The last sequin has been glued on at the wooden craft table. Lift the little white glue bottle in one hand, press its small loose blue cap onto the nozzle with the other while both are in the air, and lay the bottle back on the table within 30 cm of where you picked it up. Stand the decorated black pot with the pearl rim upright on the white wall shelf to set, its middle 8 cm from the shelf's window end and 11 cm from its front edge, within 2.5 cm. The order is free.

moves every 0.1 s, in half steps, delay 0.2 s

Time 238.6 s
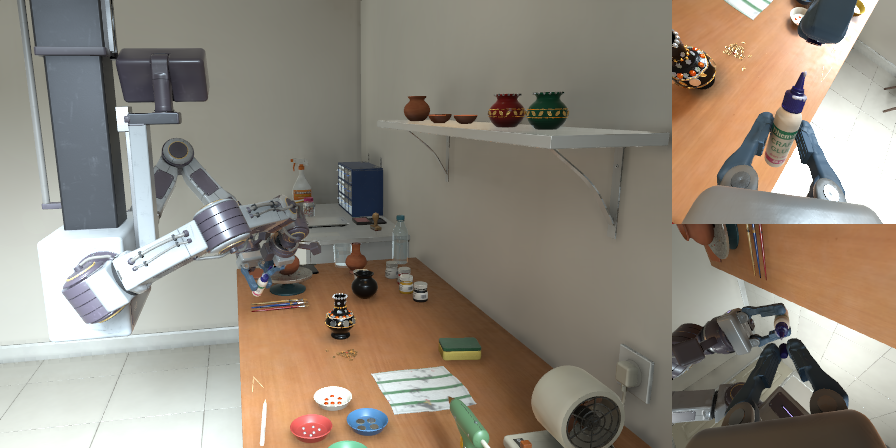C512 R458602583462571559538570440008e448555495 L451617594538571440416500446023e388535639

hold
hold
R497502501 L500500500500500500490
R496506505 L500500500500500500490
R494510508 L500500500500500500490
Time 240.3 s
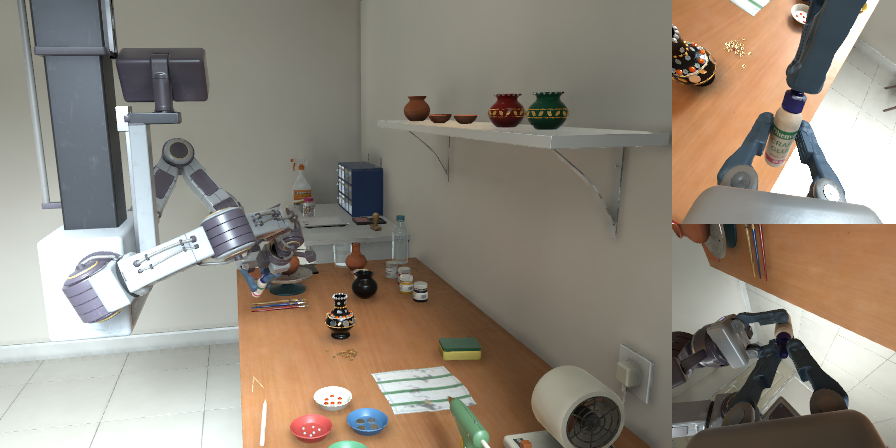C512 R454608588462571559538570440008e450559499 L450618594538571441416499446022e388535640

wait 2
R497504503
R498500499
R502496496 L505492494499500497500
R502496496
R502496496
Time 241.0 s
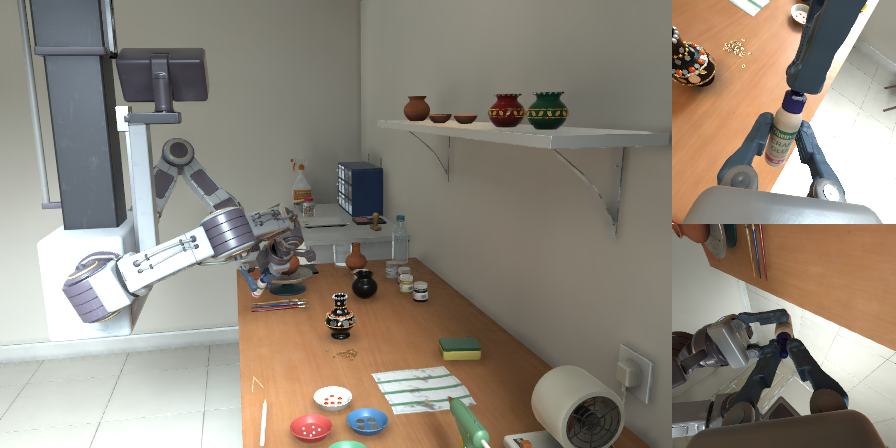C512 R454607588462571559538570440008e450559499 L451618594538571441416500446022e388535640

R502498496
R501498498 L500498500
hold
hold
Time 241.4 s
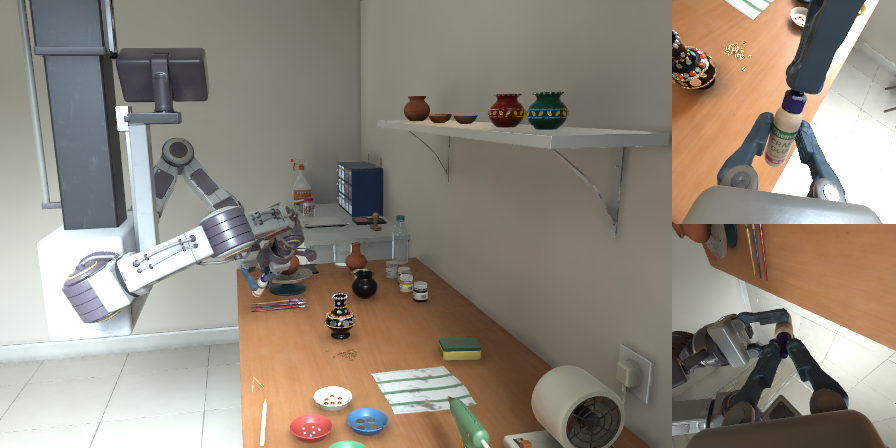C512 R455607588462571559538570440008e450558498 L451617594538571441416500446022e388535639

R501500498500500500522
R501500498
hold
hold
hold
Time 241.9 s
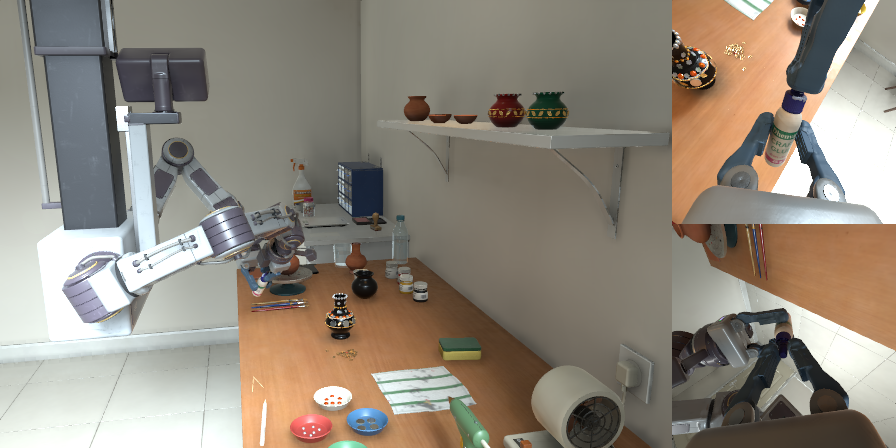C512 R455607587462571559538570440013e450558498 L451617594538571441416500446022e388535639

hold
R506488492
R517468473
R523458449496502498500 L504504495503496503500
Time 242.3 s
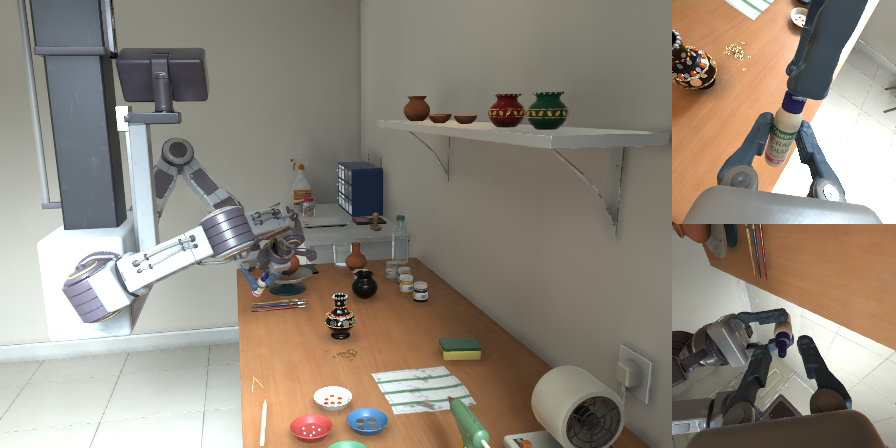C512 R455607587462571559538570440030e450558498 L451617594538571440416500446022e388535639

R522466429491506496500 L509514489507490510500
R513486409482510492500 L517524481512484517500
R502508389470514489500 L524532476516478523500
R496524375462518487500 L529536471520474524500
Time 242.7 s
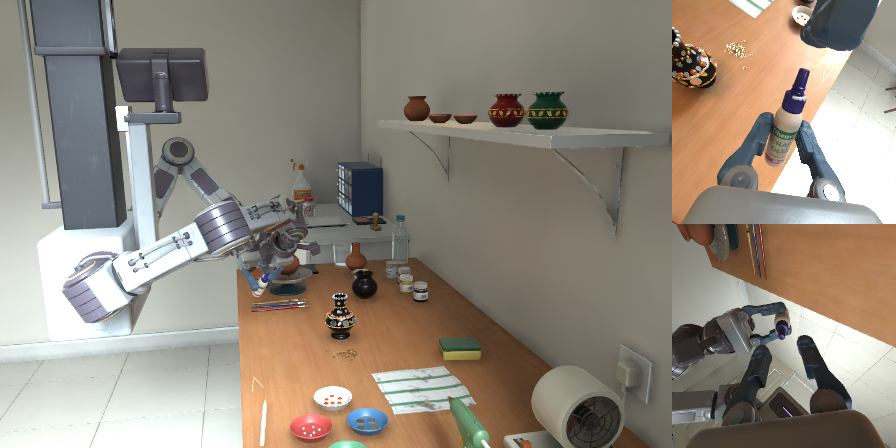C512 R458601581463572559538569439030e448554493 L452618593538572442417499444022e389534638

R493532367458520485500 L530538468521470527500
R490534363456520485500 L530538468521470525500
R490534363456520485500e460468442 L528538467521470527500
R490534363456520485500 L528538469521470527500
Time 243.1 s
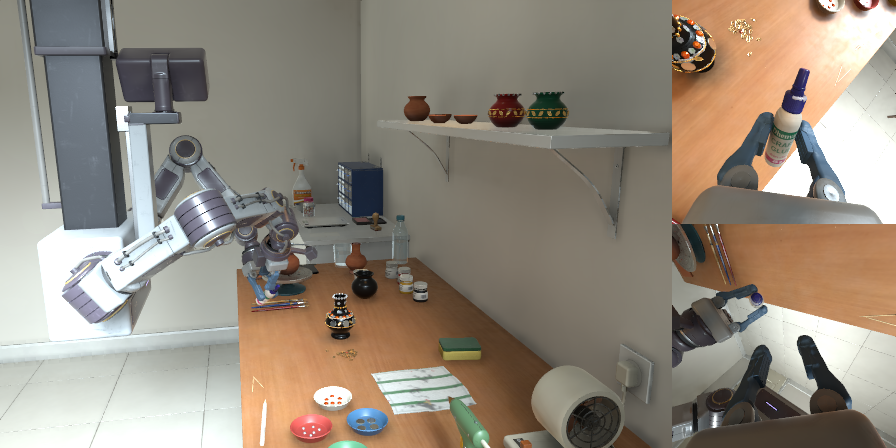C512 R458603561474584547536554424030e443547481 L456624589534583455426494433022e399532628

R490532363456520485500 L528538469521470527500
R492532362456520485500 L528538467521470525500
R491532362456520485500 L528536467521472525500
R492530373458518485500 L525534470521472525500
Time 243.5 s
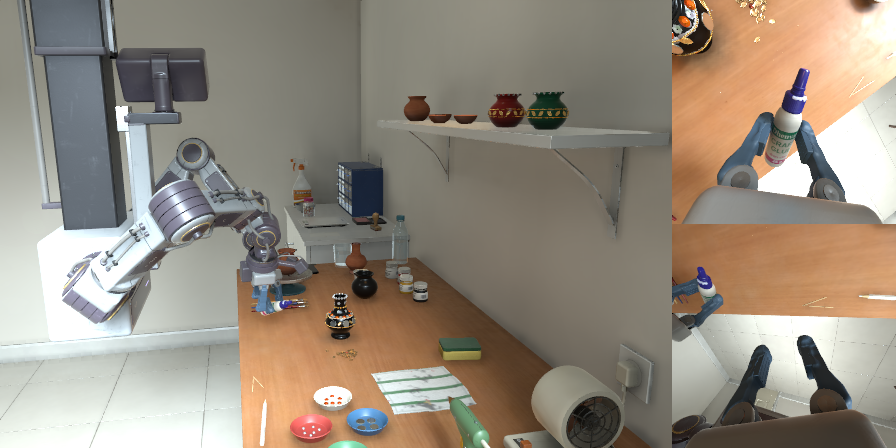C512 R456609538487595528530531410030e437542470 L461630583526592471441492420022e409533614

R493524391464514488500 L520528476521470527500
R496516423474510490500 L515536481520472524500
R498508457485506495500 L515554481518474524500
L512572483515478520500
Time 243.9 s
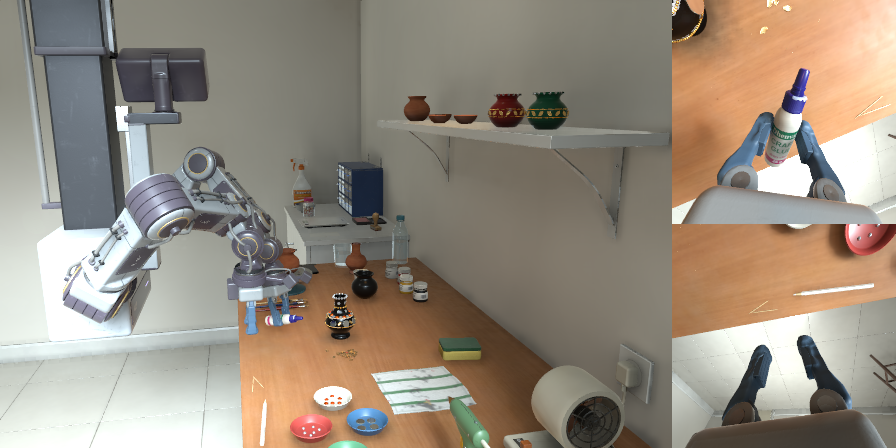C512 R455614516498600507521507402030e430539464 L465636578515598487456495410022e417538602

L507580490512482517500
L502570496508486510500
L499550502506492505500
L499528502
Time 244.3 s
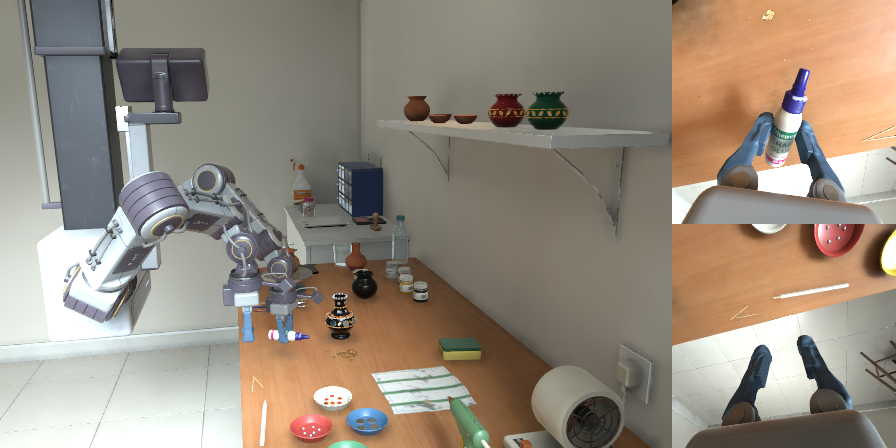C512 R455615511500600500519500402030e429539463 L468647575502600497470498405022e424549594

hold
hold
hold
hold
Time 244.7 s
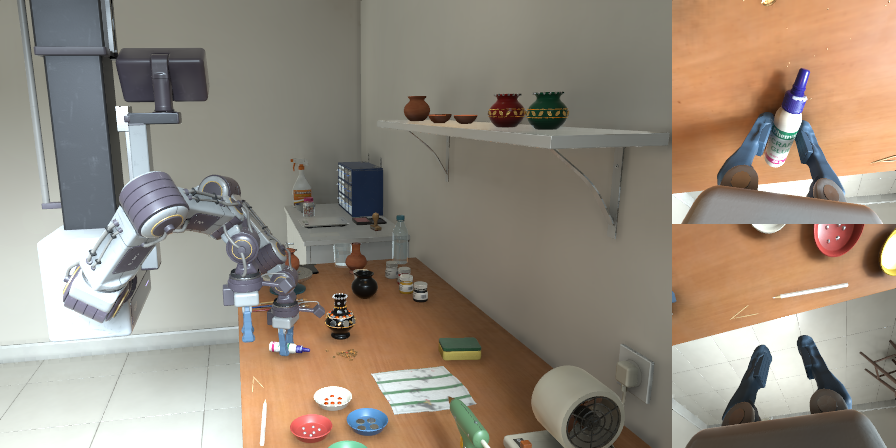C512 R455615511500600500519500402030e429538464 L468654575500600500473500404022e427554592

L500500500500500500540
L500498500500500500540
L500496500500500500540
L500490500498500499540
L500468500498498495540
L504442502498498490534
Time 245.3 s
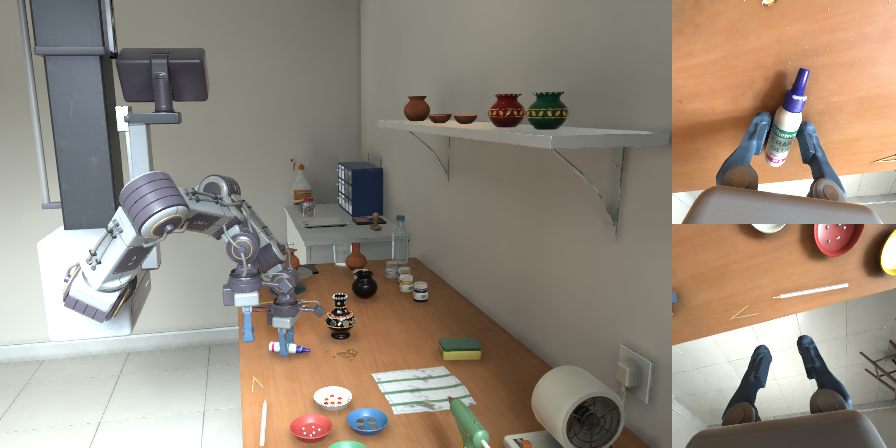C512 R455615511500600500519500402030e429538464 L468653575500600500473500404033e427554592

L511418509498496486500
L519410520498494481500
L526424525496490474500
L531446529495488467500
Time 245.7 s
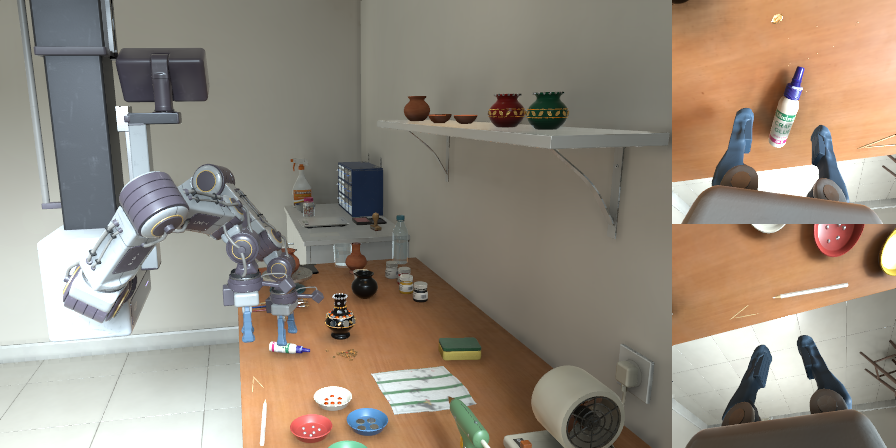C512 R455615511500600500519500402030e429538464 L468643576506600499475501403069e423547594

L535460534495486463500
R498500499 L542460543496486461500
L546456549495486458500
L549454551495486458500
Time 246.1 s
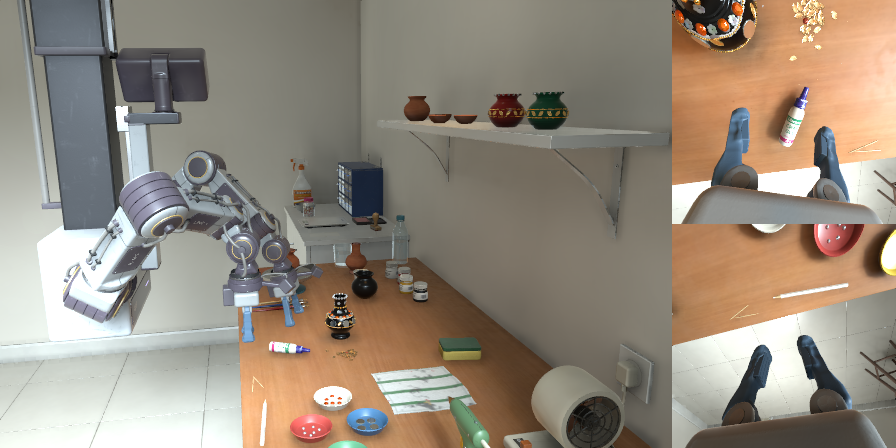C512 R455615511500600500519500402030e429539464 L474633581525597498482502402072e418539598

L547456550495486458500
L547454550495486458500
L547454550495486458500
L546454549494486460500
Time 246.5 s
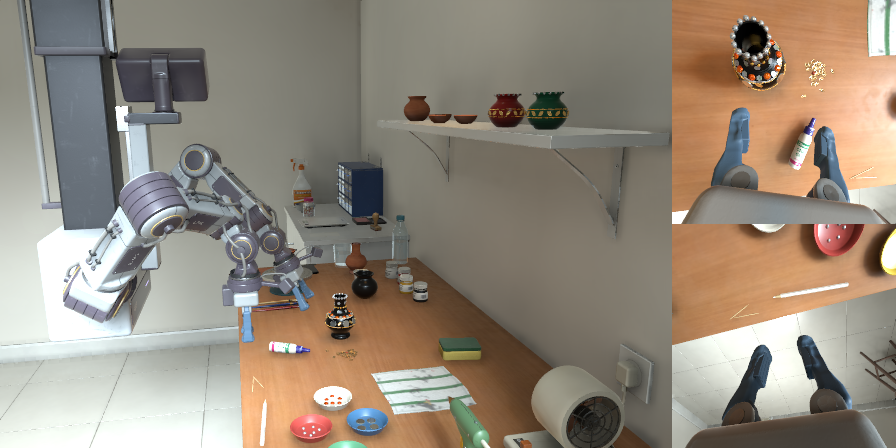C512 R455615511500600500519500402030e429539463 L482626590548588498491503400072e414535604

L539462544496488465500
L530470536497490472500
L519482522498494481500
hold
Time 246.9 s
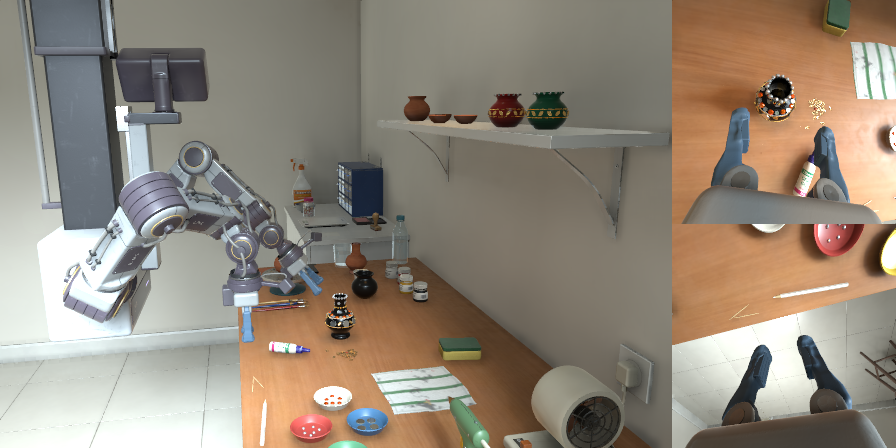C512 R455615511500600500519500402030e429539463 L489618598566575500499501400072e411534609

L504496502
hold
hold
L500500500
L503502499
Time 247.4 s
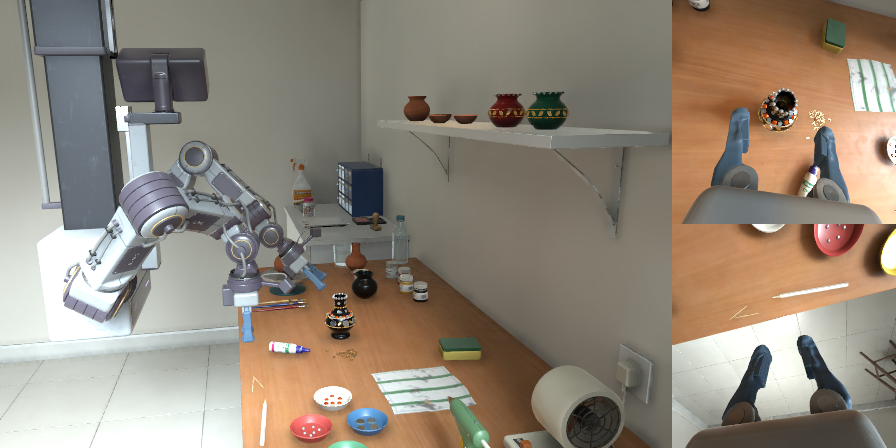C512 R455615511500600500519500402030e429538463 L491617600571571501501500400072e411534610

L513514500
L529528500
L544544500
L555550501
L553550500
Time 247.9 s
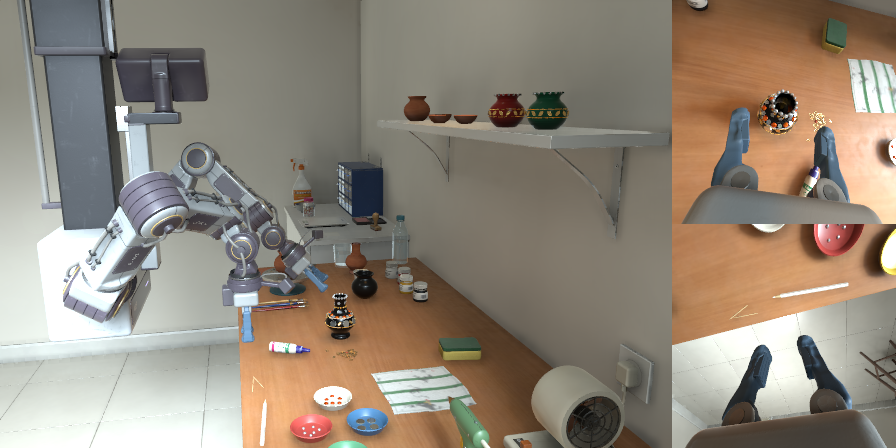C512 R455615511500600500519500402030e429538464 L493619600571571501501500400072e413536610

L544544500
L533534500
L522524499
L513512500
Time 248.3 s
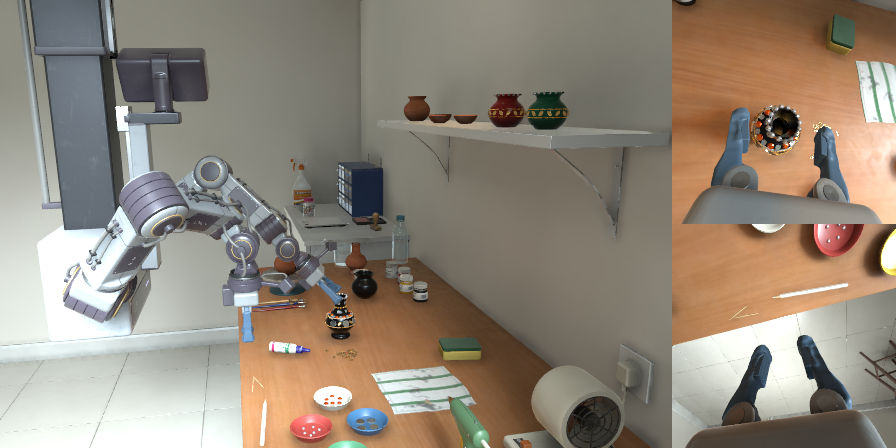C512 R455615511500600500519500402030e429538464 L502627600571571501501500400072e421544609

hold
hold
hold
L500500500500500500460
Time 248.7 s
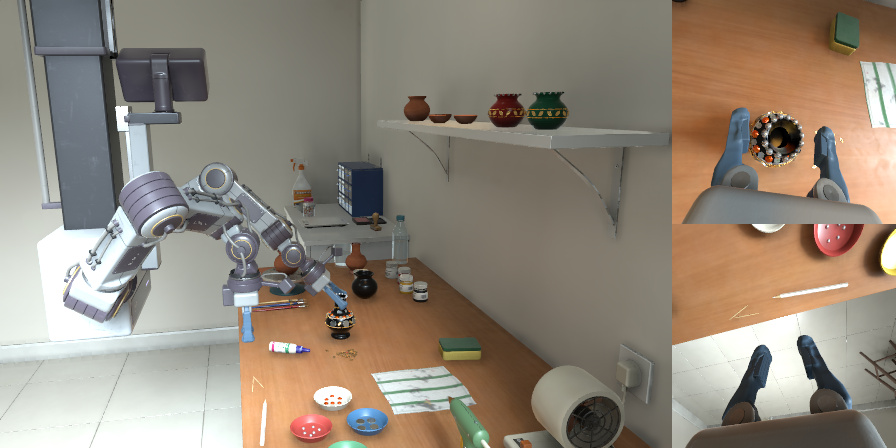C512 R455615511500600500519500402030e429538464 L505630600571571501501500400072e424548608

L500500500500500500460
L500500500500500500460
L500500500500500500460
L500500500500500500460
L500500500500500500460
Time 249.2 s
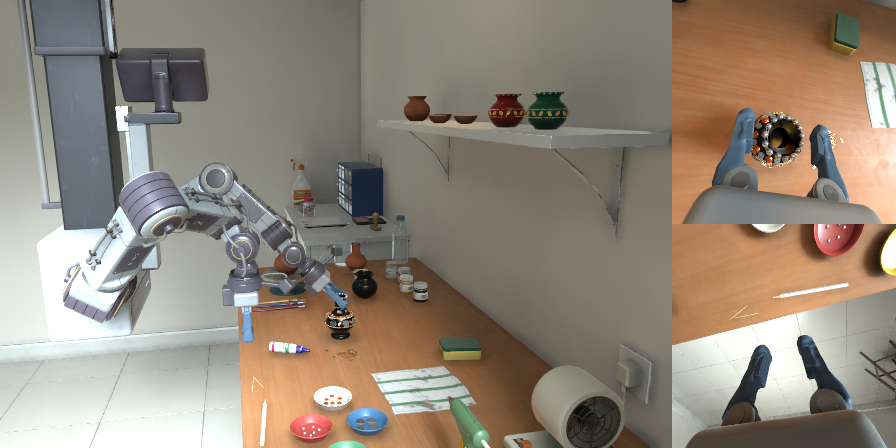C512 R455615511500600500519500402030e429538463 L505630600571571501501500400057e424548608

L500500500500500500460
L500500500500500500490
L500500500500500500490
L500500500500500500490
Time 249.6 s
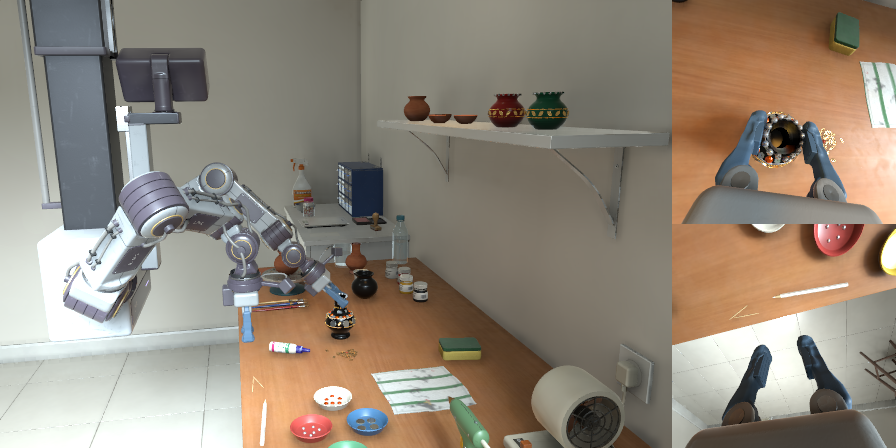C512 R455615511500600500519500402030e429538463 L505630600571571501501500400037e424548608

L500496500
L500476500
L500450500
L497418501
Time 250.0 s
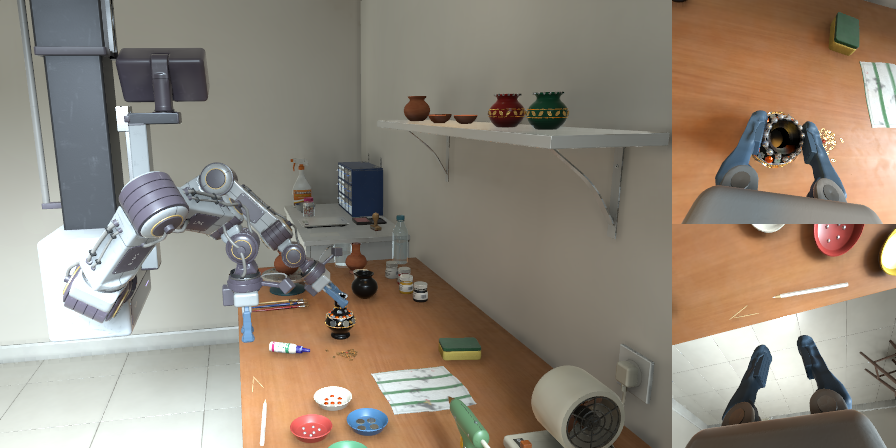C512 R455615511500600500519500402030e429538463 L505630600571571501501500400036e424548608

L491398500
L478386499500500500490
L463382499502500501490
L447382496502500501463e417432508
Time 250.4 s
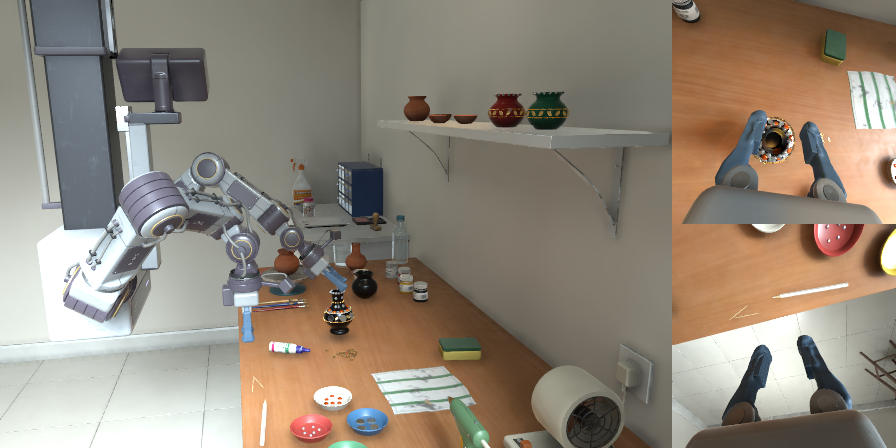C512 R455615511500600500519500402030e429538463 L504616600571570500501500400038e419541608

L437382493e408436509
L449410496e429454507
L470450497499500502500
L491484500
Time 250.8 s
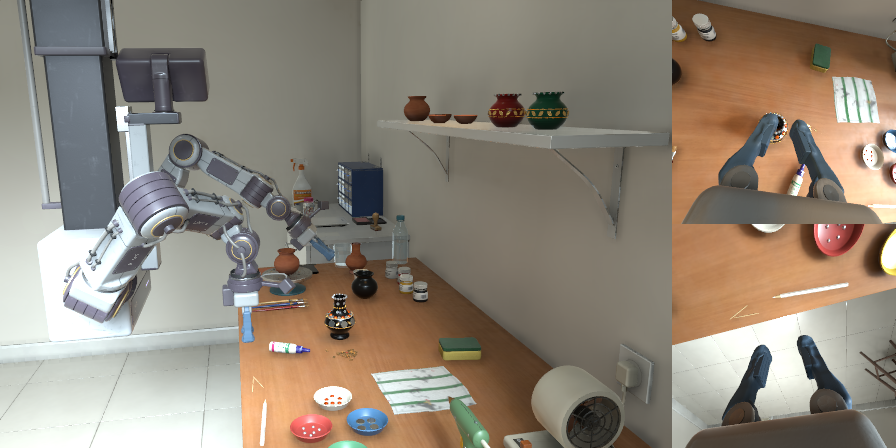C512 R455615511500600500519500402030e429539463 L495596599571570501501500400010e405530609

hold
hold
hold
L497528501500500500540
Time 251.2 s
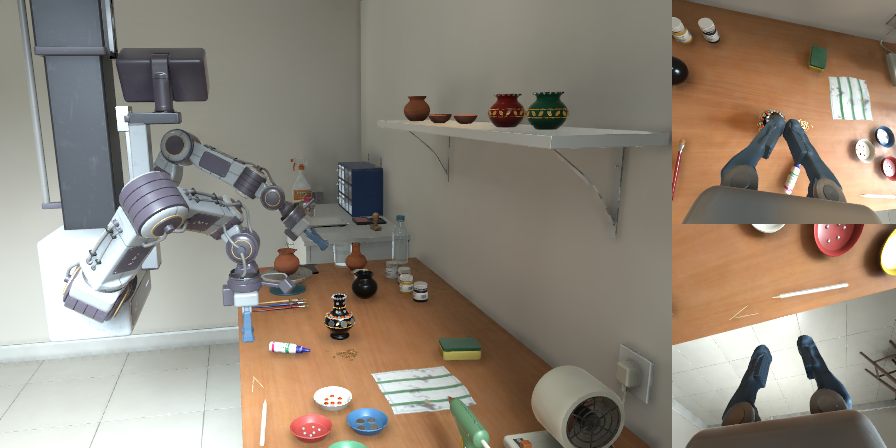C512 R455615511500600500519500402030e429538463 L493592599571571501501500400000e400526610

L495560502500500500540
L490596502500500500540
L488612501500500500540
L488608501500500500540
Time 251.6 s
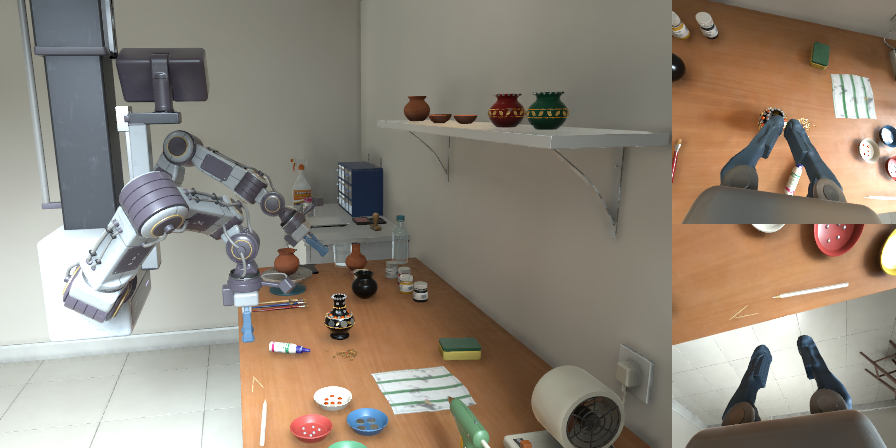C512 R455615511500600500519500402030e429538464 L493598599571571501501500400005e402527610

L488588501500500500540
L493554501500500500540
L496526500500500500537
hold
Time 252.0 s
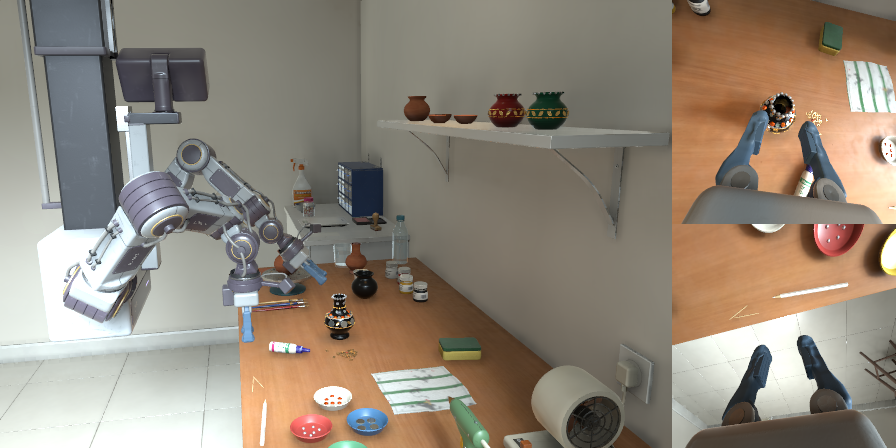C512 R455615511500600500519500402030e429538464 L491615599571571501501500400040e409533610

L500500500
hold
L504502502
L514514502
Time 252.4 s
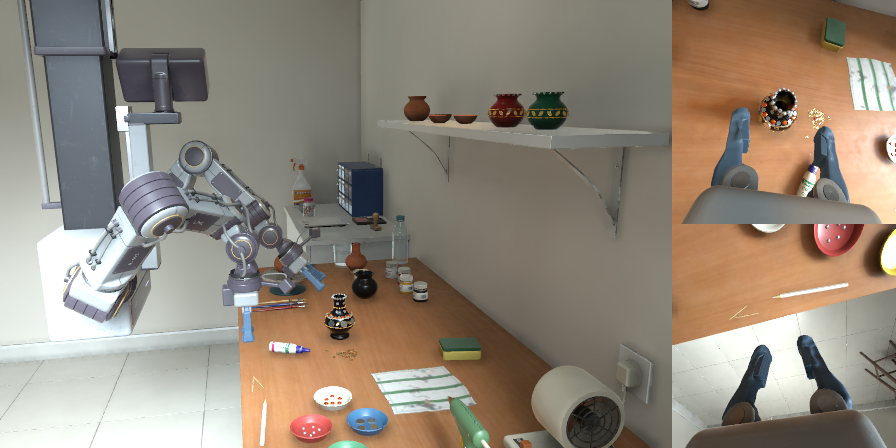C512 R455615511500600500519500402030e429538464 L491617599571571501501500400072e411534610

L528528502
L544542500
L553550500
L551550499
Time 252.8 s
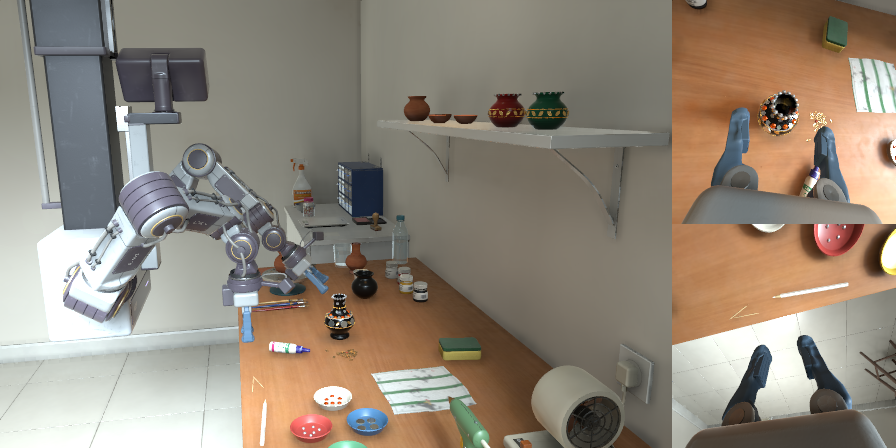C512 R455615511500600500519500402030e429538464 L494620600571571501501500400072e413536610

L544542500
L533532500
L522524499
L513514500
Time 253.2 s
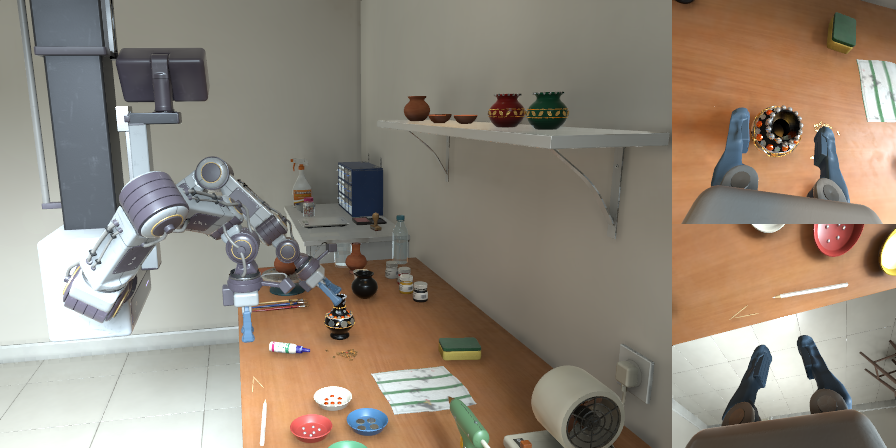C512 R455615511500600500519500402030e429538464 L502628600571571501501500400072e421544609

hold
hold
hold
L500500500500500500460
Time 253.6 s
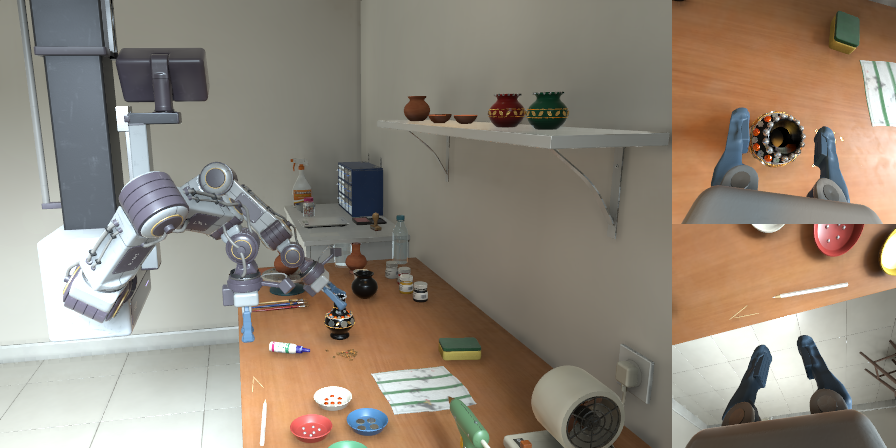C512 R455615511500600500519500402030e429538464 L504630600571571501501500400072e424548609

L500500500500500500460
L500500500500500500460
L500500500500500500460
L500500500500500500460
L500500500500500500460
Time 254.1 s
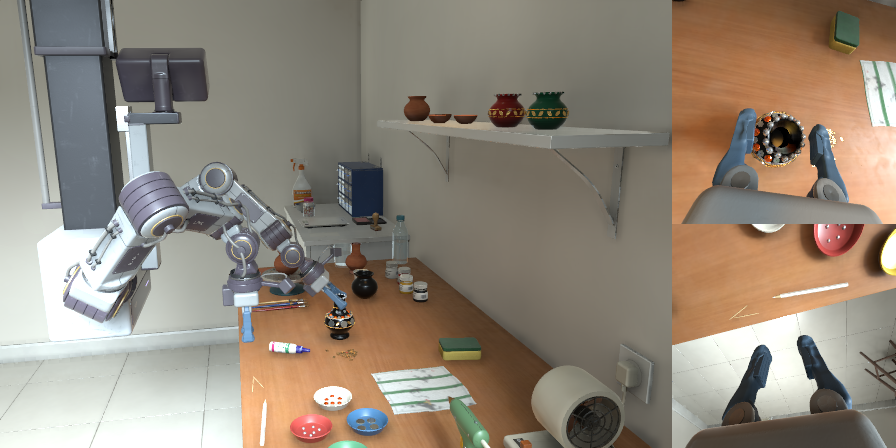C512 R455615511500600500519500402030e429538463 L504630600571571501501500400055e424548609

L500500500500500500460
L499500502500500500490
L499500502500500500490
L499500502500500500490
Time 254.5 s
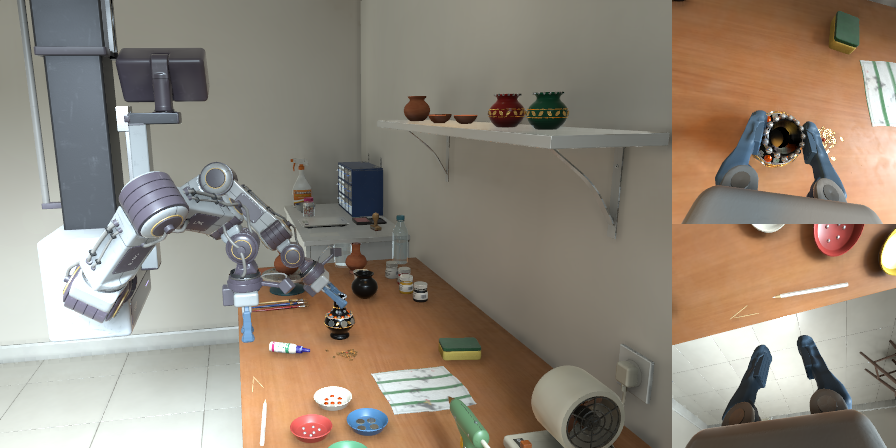C512 R455615511500600500519500402030e429538463 L504630600571571501501500400037e424548609

L500496500
L500476500
L500450500
L498418499
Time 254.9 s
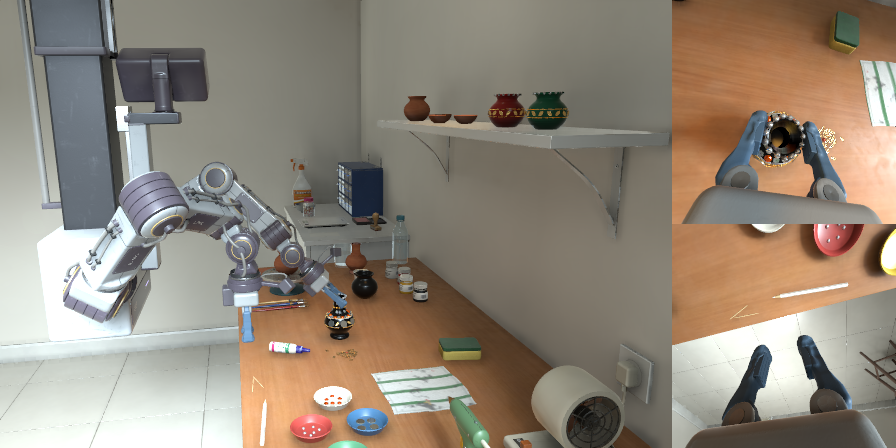C512 R455615511500600500519500402030e429538463 L504630600571571501501500400036e423548609

L493398501
L478384499
L464378497
L450378495
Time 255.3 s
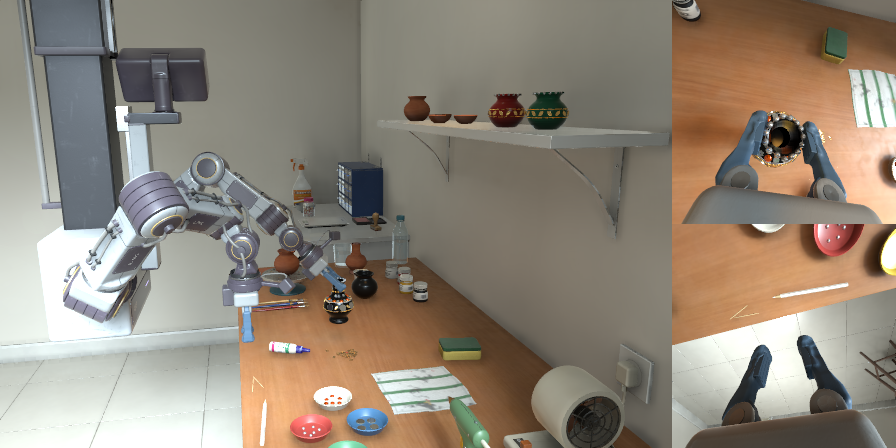C512 R455615511500600500519500402030e429538463 L503616600571571501501500400036e419541609

L441378495
L434380494
L433378493
L433380493
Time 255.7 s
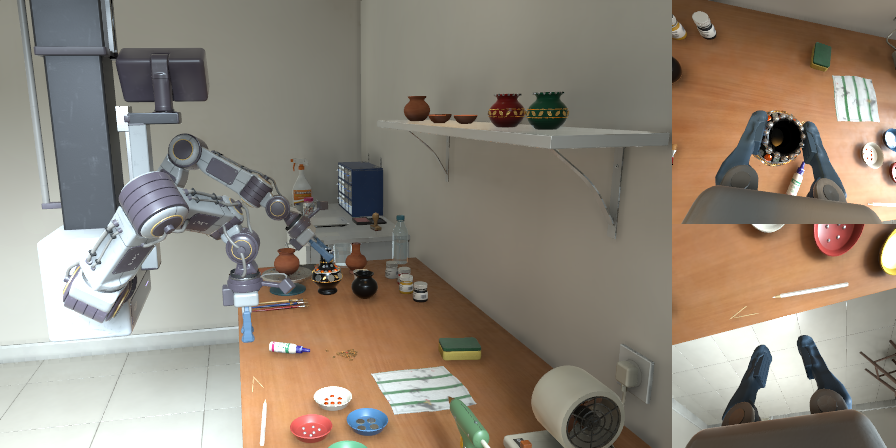C512 R455615511500600500519500402030e429539463 L495596599571571501501500400036e405529609

L434380494e413474533
L435380492e433494569
L434378494e454510587
L432376495e468516575
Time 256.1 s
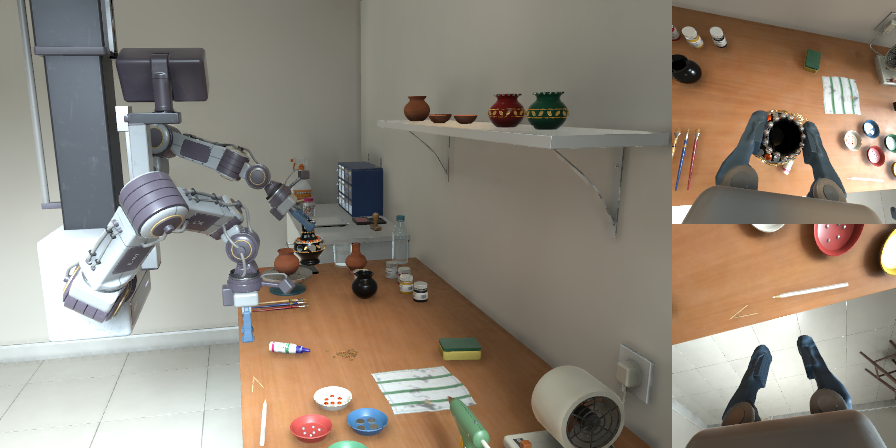C512 R455615511500600500519500402030e429538463 L483575598571571501501500400036e388521610

L434380496e479514550
L443396496e488508527
L455418497e493502510
L473450496e497500501
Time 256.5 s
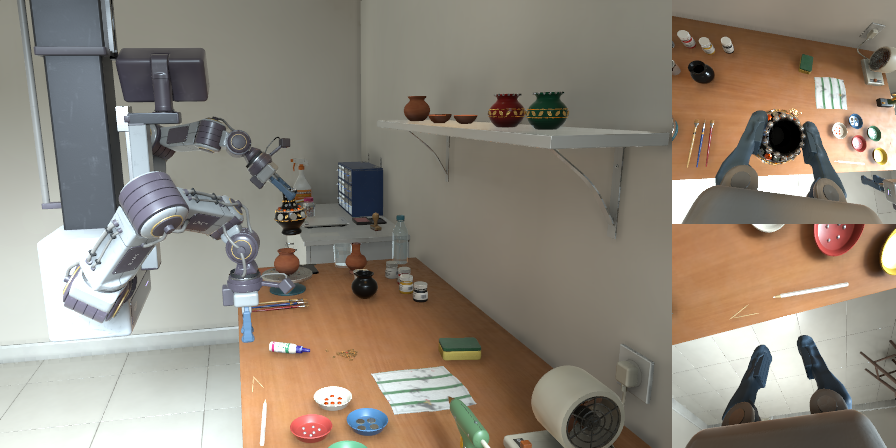C512 R455615511500600500519500402030e429539463 L472555597571570501501500400036e381523623

hold
L496494498
L500498500
hold
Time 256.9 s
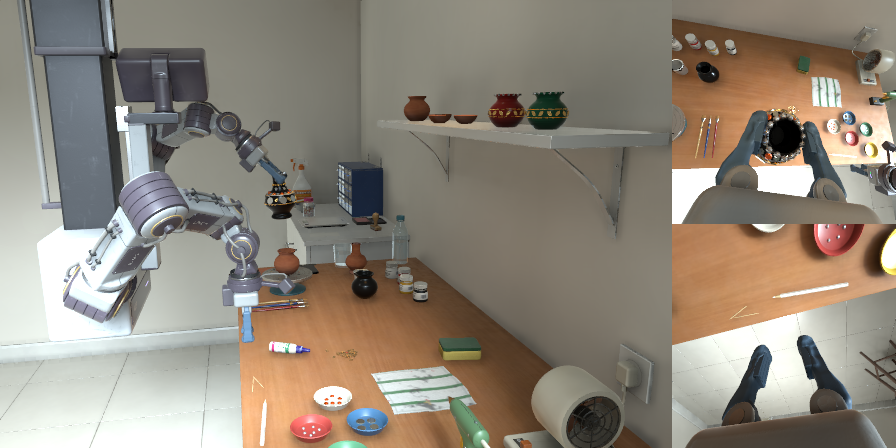C512 R455615511500600500519500402030e429539463 L467547597571571501501500400036e380523624

hold
R500496500 L500494500
R500488500e500488500 L500486500e500488500
R500476500e500476500 L500476500e500476500
R500464500e502462501 L500464500e501462503
R500456500e502454501 L500456500e499454502
R500446500e500448500 L500444500e499448497
